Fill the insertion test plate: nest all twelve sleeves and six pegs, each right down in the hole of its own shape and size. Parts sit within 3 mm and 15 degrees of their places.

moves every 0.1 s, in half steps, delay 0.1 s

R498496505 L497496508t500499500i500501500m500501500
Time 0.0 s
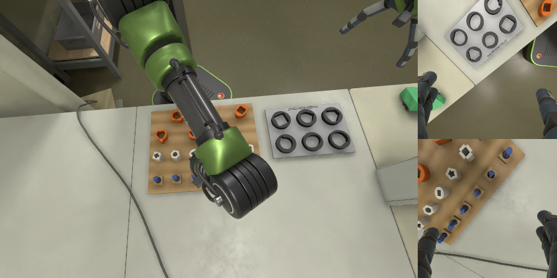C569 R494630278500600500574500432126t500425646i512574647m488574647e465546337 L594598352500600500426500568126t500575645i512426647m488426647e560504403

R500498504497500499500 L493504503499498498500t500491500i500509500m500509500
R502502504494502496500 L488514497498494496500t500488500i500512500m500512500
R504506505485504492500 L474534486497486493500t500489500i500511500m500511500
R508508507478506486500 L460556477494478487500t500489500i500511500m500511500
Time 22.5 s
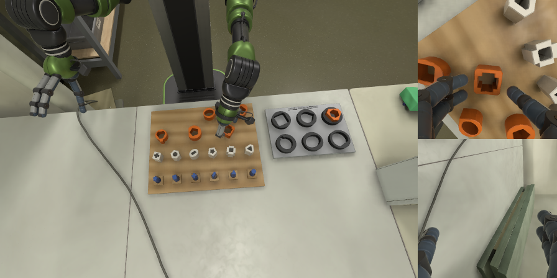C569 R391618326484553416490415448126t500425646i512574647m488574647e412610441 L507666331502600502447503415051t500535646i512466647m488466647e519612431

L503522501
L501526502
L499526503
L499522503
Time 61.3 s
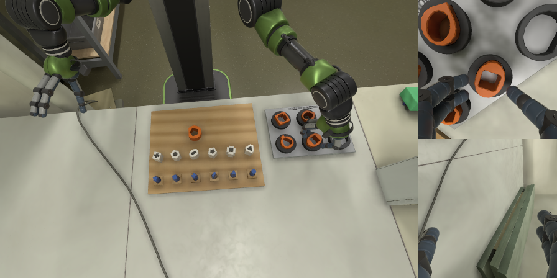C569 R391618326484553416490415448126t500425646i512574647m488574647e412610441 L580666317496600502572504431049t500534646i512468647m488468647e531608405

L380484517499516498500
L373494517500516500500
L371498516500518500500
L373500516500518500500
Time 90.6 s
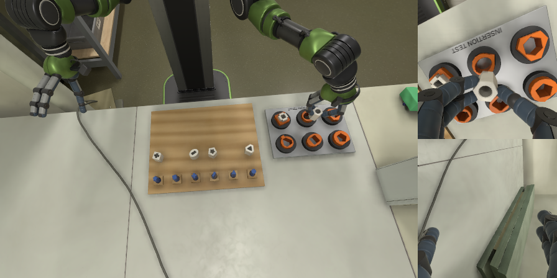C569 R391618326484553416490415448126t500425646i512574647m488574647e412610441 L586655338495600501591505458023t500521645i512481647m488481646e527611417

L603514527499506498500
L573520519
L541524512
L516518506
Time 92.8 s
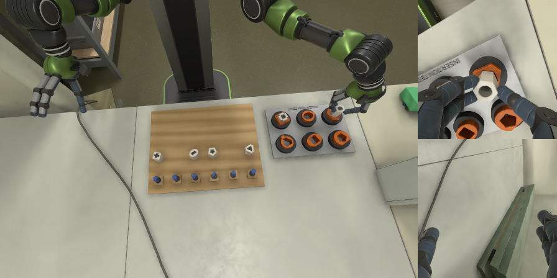C569 R391618326484553416490415448126t500425646i512574647m488574647e412610441 L606662343494600503588507453023t500521645i512481647m488481646e535609412

L498514501
L498516501
L499518503t500492498i500509497m500507498
L499518503
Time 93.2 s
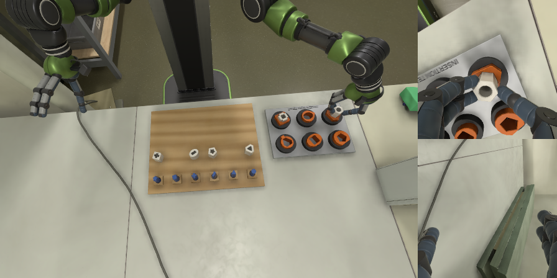C569 R391618326484553416490415448126t500425646i512574647m488574647e412610441 L606664343494600503588507453023t500521645i512481647m488482646e534609413

L499514503
L498510501
hold
hold
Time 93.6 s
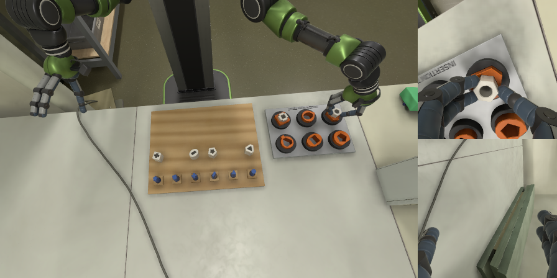C569 R391618326484553416490415448126t500425646i512574647m488574647e412610441 L606667343494600503588507454023t500522645i512481647m488482646e534609413

hold
Lt500493498i500507498m500505498
Lt500498499i500502499m500502499
Lt500501500i500499500m500499500
Lt500502500i500498500m500498500
Lt500503500i500497500m500497500
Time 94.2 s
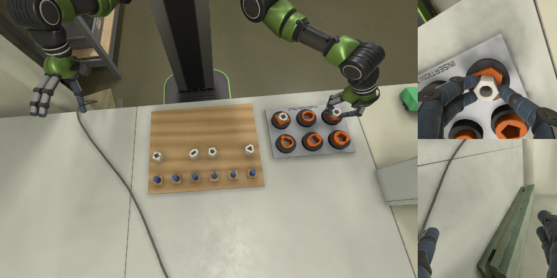C569 R391618326484553416490415448126t500425646i512574647m488574647e412610441 L606667343494600503588507453026t500523646i512480647m488481646e534609413

Lt500504500i500496500m500496500
Li500495500m500495500
hold
hold
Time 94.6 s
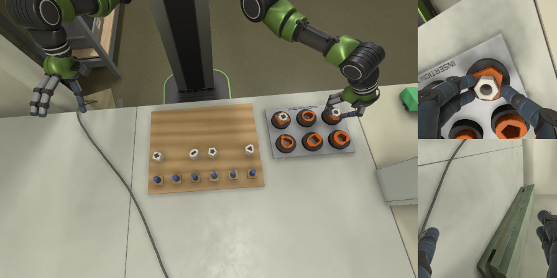C569 R391618326484553416490415448126t500425646i512574647m488574647e412610441 L606667343494600503588507453034t500527646i512475647m488476646e534609413

hold
L501496502
L499484503
L494472501
L464466490502504499500
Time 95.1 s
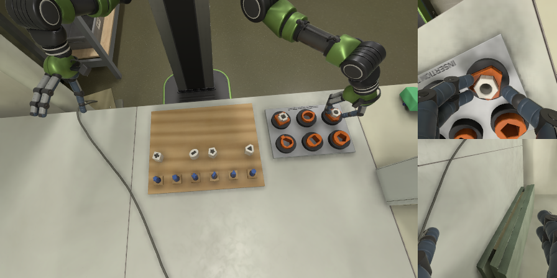C569 R391618326484553416490415448126t500425646i512574647m488574647e412610441 L606666343494600503588506453036t500527646i512474647m488475646e534609413

L429468480502506499500t500499500i500501500
L396478471499508498500t500495499i500504499m500503500
L378488467499508498500t500499500i500501500m500500501
L368494465500510500500t500496499i500504499m500503499
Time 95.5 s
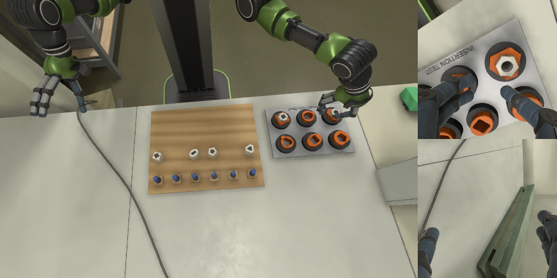C569 R391618326484553416490415448126t500425646i512574647m488574647e412610441 L594661339495600503587506450032t500525645i512476647m488476646e530610414

L368498463500510500500t500501500i500499500m500500501
L366500464498510501500m500501500
L368500463498508501500i500499500m500499500
L368500463498508501500
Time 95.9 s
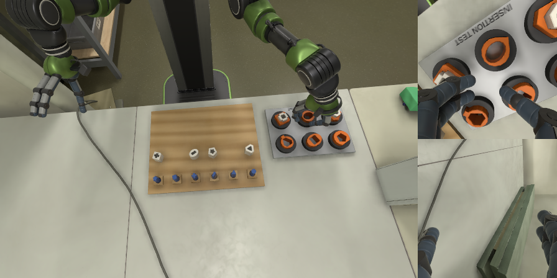C569 R391618326484553416490415448126t500425646i512574647m488574647e412610441 L571661332496600503584505446032t500525645i512476646m488476647e524611418

L368498463498508501500
L368498463500510500500
L368498463500510500500
L368500463500510500500
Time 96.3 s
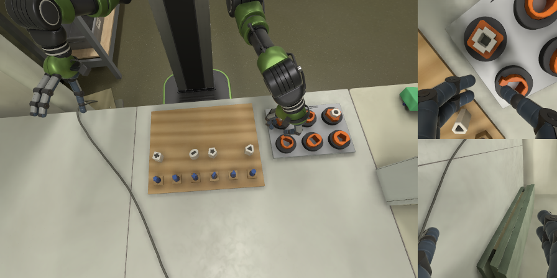C569 R391618326484553416490415448126t500425646i512574647m488574647e412610441 L548661325497600503581504441033t500525645i512476646m488476646e521611419

L368500463499510503500
L368498463499510503500
L368498463500510500500
L369498462500510500500
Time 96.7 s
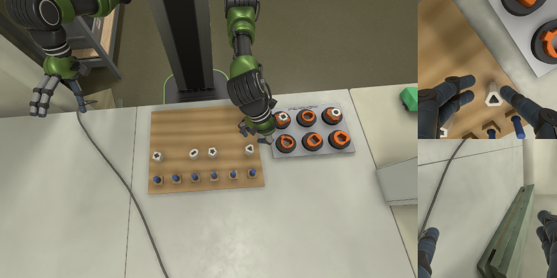C569 R391618326484553416490415448126t500425646i512574647m488574647e412610441 L526661318497600503577504437033t500525645i512476646m488475646e518611415

L370500464500508500500
L376500466498508501500
L385502468498508501500
L411504475
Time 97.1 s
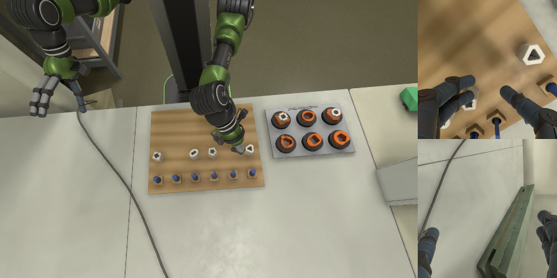C569 R390618326484553416490415448126t500425646i512574647m488574647e412610441 L504661312498600503574503433033t500525645i512476646m488475646e513609406

L440506484501504502500
L468504493
hold
L498500501
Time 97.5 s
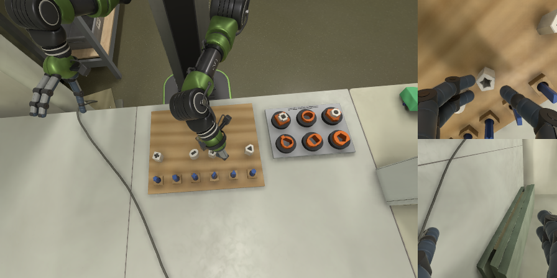C569 R390618326484553416490415448126t500425646i512574647m488574647e412610441 L493662308498600503572504431033t500525645i512476646m488475646e509607401

hold
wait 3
L504500503
hold
hold
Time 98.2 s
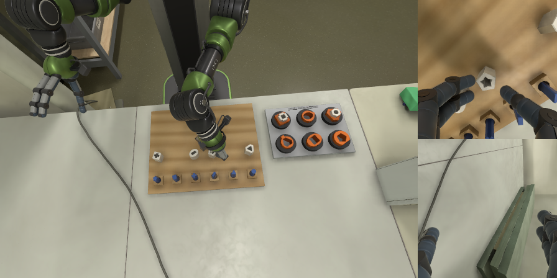C569 R390618326484553416490415448126t500425646i512574647m488574647e412610441 L493663308498600503572504431033t500525645i512476646m488475646e509607401

hold
L501506502498500501500
L499516503
L499524503
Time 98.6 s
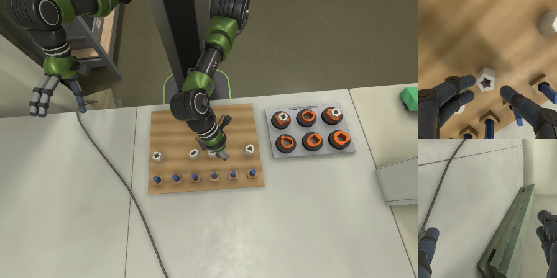C569 R390618326484553416490415448126t500425646i512574647m488574647e412610441 L493663308498600503572504431033t500525645i512476646m488475646e509607401

L499526503498500501500
L501524502
L501522502
L501514502
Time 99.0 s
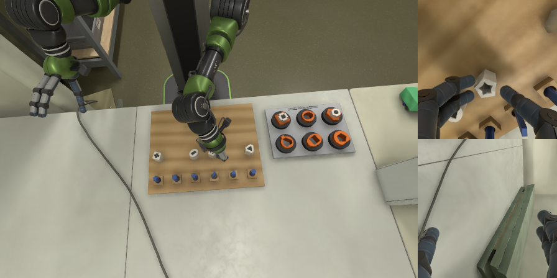C569 R390618326484553416490415448126t500425646i512574647m488574647e412610441 L493668309497600502572504431033t500525645i512476646m488475646e509607401

L501506502
hold
Lt500497500i500504500m500504500
Lt500496500m500505500
Lt500496500i500504500
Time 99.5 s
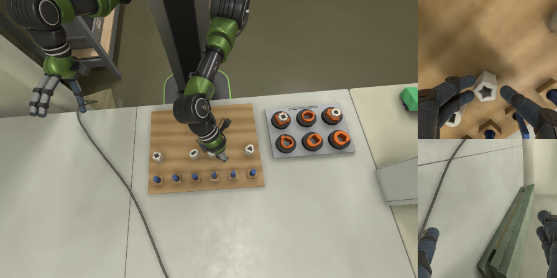C569 R390618326484553416490415448126t500425646i512574647m488574647e412610441 L493669309497600502572503431032t500525645i512476646m488476646e509607402

Lt500496500i500504500m500505500
Lt500496500i500504500m500505500
Lt500496500i500504500m500505500
Lt500501500i500505500m500499500
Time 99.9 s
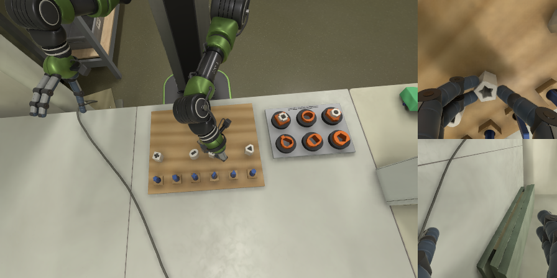C569 R390618326484553416490415448126t500425646i512574647m488574647e412610441 L493669309497600502572503431022t500520645i512482646m488482647e509607402

Lt500497499i500502499m500503499
Lt500492497i500505498m500506498
Lt500490497i500505498m500507498
L501496502
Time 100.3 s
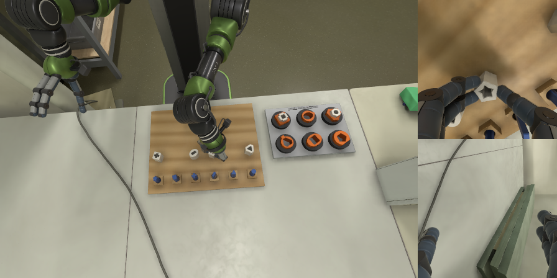C569 R390618326484553416490415448126t500425646i512574647m488574647e412610441 L493669309497600502572503431020t500519645i512483646m488482647e509607402

L501484502i500506498m500507498
L505468502
L523444502500496500500
L549428506500492500500
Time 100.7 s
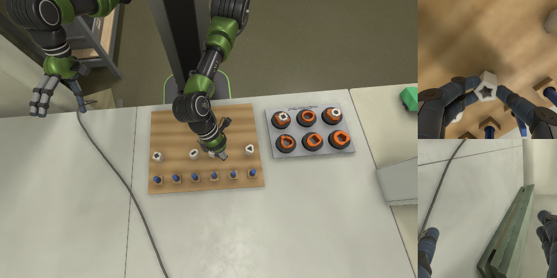C569 R390618326484553416490415448126t500425646i512574647m488574647e412610441 L494666309497600502572503431019t500519645i512483646m488482647e510607402

L584436509500488500500
L612454512500488500500t500491497m500508497
L632478513500488500500t500490496i500508497m500509497
L639490514500488500500
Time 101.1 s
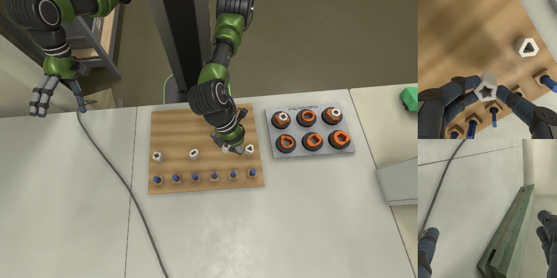C569 R390618326484553416490415448126t500425646i512574647m488574647e412610441 L508656310497600502577504436019t500519645i512483646m488483646e513608404

L639498514500486500500t500489496i500509497m500510497
L639498514501486497500t500489496
L639498514499486498500
L639498514499486498500
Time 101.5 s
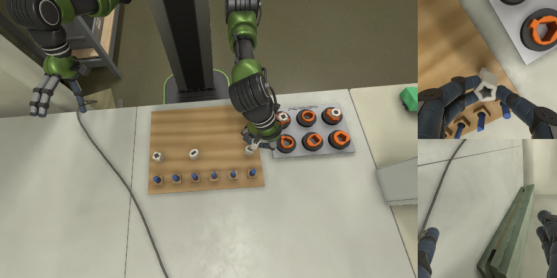C569 R391618326484553416490415448126t500425646i512574647m488574647e412610441 L532656312496600502581504442018t500518645i512483646m488483647e518609407

L640498516499486498500
L639498514499488498500
L639498514499488498500
L639498514499486498500
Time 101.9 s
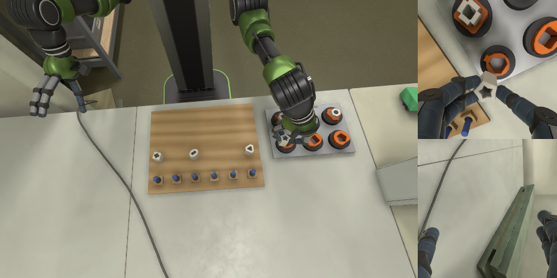C569 R391618326484553416490415448126t500425646i512574647m488574647e412610441 L556656315496600501586504449018t500518645i512483646m488483647e523609407

L639498514499486498500
L637500515502486499500
L639498514502488499500
L637500515502488499500
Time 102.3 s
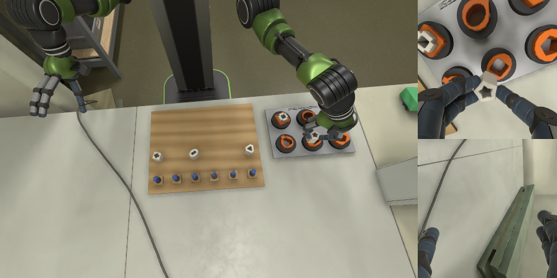C569 R391618326484553416490415448126t500425646i512574647m488574647e412610441 L580656317496600501590504456018t500518645i512483646m488483647e530608403

L630502514499488498500
L619506513499488498500
L587514510499490498500
L554518508
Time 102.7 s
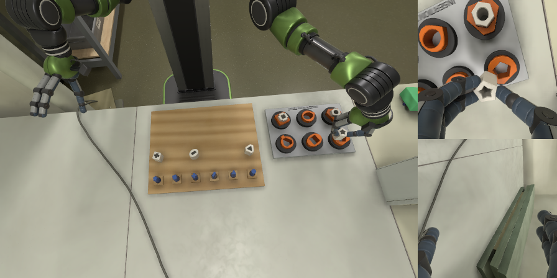C569 R391618326484553416490415448126t500425646i512574647m488574647e412610441 L602657319496600501592504462018t500518645i512483646m488483647e539604398

L524516504
hold
hold
hold
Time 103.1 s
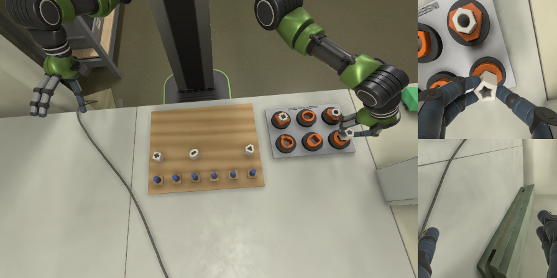C569 R391618326484553416490415448126t500425646i512574647m488574647e412610441 L607660320496600501593504464018t500518644i512483646m488483647e543603396

hold
hold
L498498501
L496496500
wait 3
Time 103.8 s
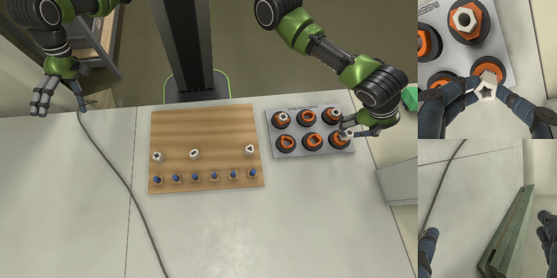C569 R391618326484553416490415448126t500425646i512574647m488574647e412610441 L607659319496600501593504464018t500518644i512483646m488483647e543603396

hold
L501502502499498503500
L501506502500496504500
L501508502
L501508502499498503500
L499506503
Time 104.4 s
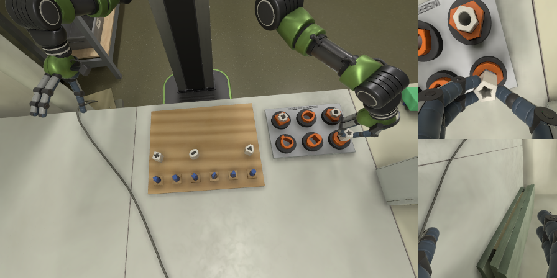C569 R391618326484553416490415448126t500425646i512574647m488574647e412610441 L607660319495600501594505465018t500518644i512483646m488483647e543602395

L498504501
L498506501
L498510501
L499514503
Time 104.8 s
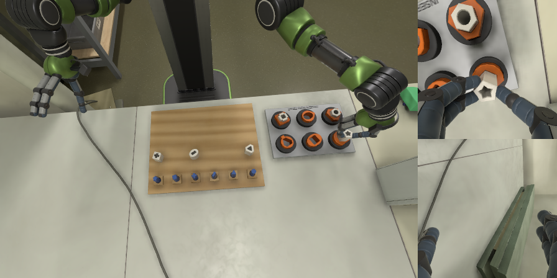C569 R391618326484553416490415448126t500425646i512574647m488574647e412610441 L607662319494600501594506465018t500518645i512483646m488483647e543602395

L499516503
L499518503
L500518500
L498514501
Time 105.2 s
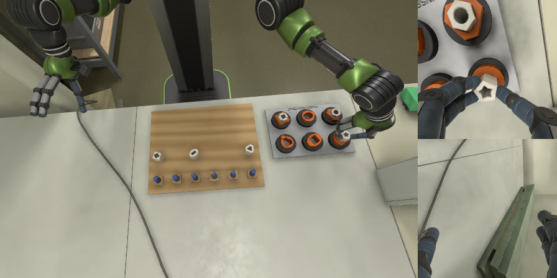C569 R391618326484553416490415448126t500425646i512574647m488574647e412610441 L607665319494600501594506465018t500518644i512483646m488483647e543602395

L498510501
hold
L499502503i500510496
hold
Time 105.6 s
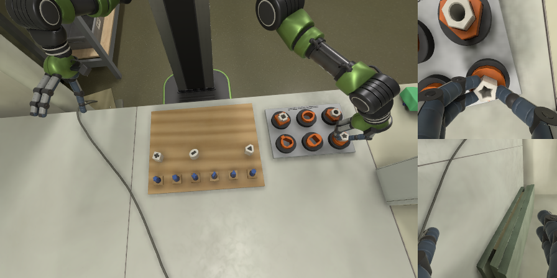C569 R391618326484553416490415448126t500425646i512574647m488574647e412610441 L607667319494600501594506465018t500518644i512483646m488483647e544602395

hold
Lt500494499i500507498m500507498
hold
L499500503
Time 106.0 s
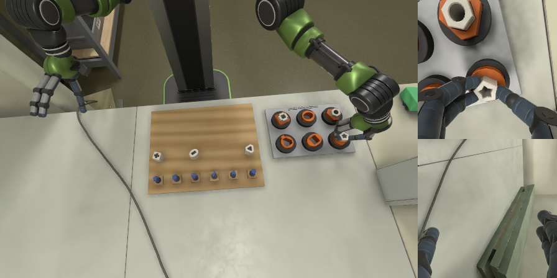C569 R391618326484553416490415448126t500425646i512574647m488574647e412610441 L607667319494600501594506465019t500518645i512483646m488483647e544602395

Lt500491497i500508497m500508497
Lt500490497i500509497m500509497
Lt500489496i500510496m500510496
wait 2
Lt500495498i500505498m500505498
Lt500500501i500500501m500500501
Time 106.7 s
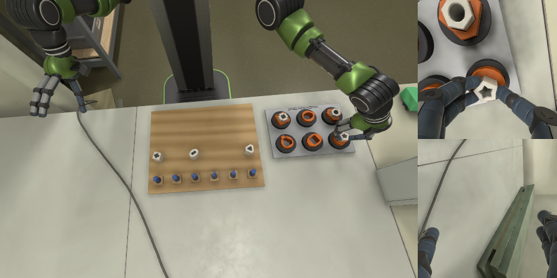C569 R391618326484553416490415448126t500425646i512574647m488574647e412610441 L607667319494600501594506465018t500518645i512483646m488483646e543602395

Lt500502500i500498500m500498500
Lt500503500i500497500m500497500
Lt500504500i500497500m500497500
Lt500504500i500497500m500497500
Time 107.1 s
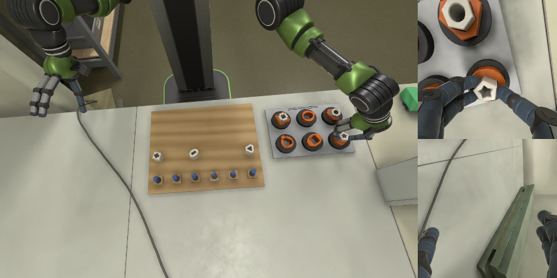C569 R391618326484553416490415448126t500425646i512574647m488574647e412610441 L607667319494600501594506465023t500520645i512480646m488480647e543602395

Lt500505501
hold
Lt500504501
Lt500504501
L499494503
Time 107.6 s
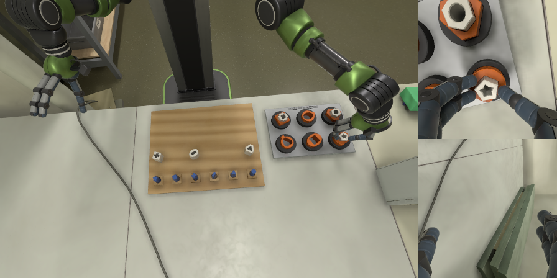C569 R391618326484553416490415448126t500425646i512574647m488574647e412610441 L607667320494600501594506465028t500523645i512478646m488478647e543602395

L499480503
L479468499m500499500
L445464495t500499500i500499500
L404474494t500500499i500497500m500498500
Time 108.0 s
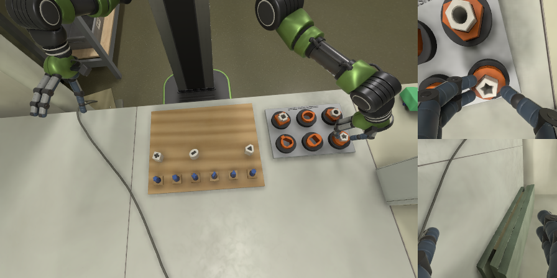C569 R391618326484553416490415448126t500425646i512574647m488574647e412610441 L607665319494600501594506465031t500526646i512478646m488477647e543602396

L377484492t500500499
L365492490502498499500t500501500
L360496488
L360498488
